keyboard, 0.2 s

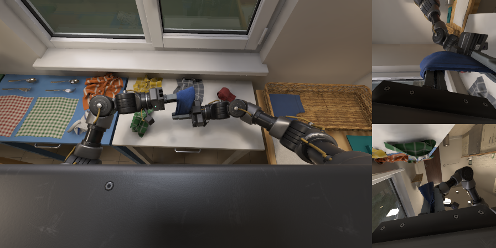R -49 586 323, -99 3 -11, 11 8 -99, 4. L -13 481 348, 98 6 18, -10 98 19, 4. Base. Head 0 64. Camera 1539, 0 90 44, 100 0 0

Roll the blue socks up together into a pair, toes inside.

R> a2 f3 w10 i7 L> a1 f7 k4
